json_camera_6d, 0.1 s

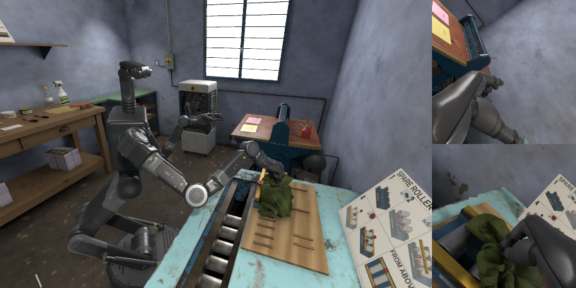R 285 171 975, 18 88 45, 98 -13 -14, 0, tips 10 50 123, 22 42 123, 6 56 130, -10 43 56, -22 42 51. L 9 -170 1309, 86 14 -49, -51 31 -80, 96, tips 15 12 123, 21 -106 124, 4 -106 125, -13 -107 122, -28 -104 102. Base. Camera 651, 3 -91 -42
{"right": {"position": [0.285, 0.171, 0.975], "rotation": [0.067, -0.463, 0.884, 0.981, -0.133, -0.144], "gripper": 0.000, "thumb": [0.010, 0.050, 0.123], "index": [0.022, 0.042, 0.123], "middle": [0.006, 0.056, 0.130], "ring": [-0.010, 0.043, 0.056], "little": [-0.022, 0.042, 0.051]}, "left": {"position": [0.009, -0.170, 1.309], "rotation": [-0.039, -0.941, -0.337, -0.508, 0.309, -0.804], "gripper": 0.096, "thumb": [0.015, 0.012, 0.123], "index": [0.021, -0.106, 0.124], "middle": [0.004, -0.106, 0.125], "ring": [-0.013, -0.107, 0.122], "little": [-0.028, -0.104, 0.102]}, "base": [0.000, 0.000, 0.000]}

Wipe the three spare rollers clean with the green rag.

{"right": {"position": [0.255, 0.188, 0.940], "rotation": [0.068, -0.461, 0.885, 0.982, -0.126, -0.141], "gripper": 0.000, "thumb": [0.016, 0.058, 0.120], "index": [0.021, 0.041, 0.122], "middle": [0.005, 0.040, 0.122], "ring": [-0.010, 0.044, 0.055], "little": [-0.021, 0.042, 0.051]}, "left": {"position": [0.009, -0.169, 1.308], "rotation": [-0.040, -0.941, -0.337, -0.507, 0.309, -0.804], "gripper": 0.096, "thumb": [0.015, 0.012, 0.123], "index": [0.021, -0.106, 0.124], "middle": [0.004, -0.106, 0.125], "ring": [-0.013, -0.107, 0.122], "little": [-0.028, -0.104, 0.102]}, "base": [0.000, 0.000, 0.000]}
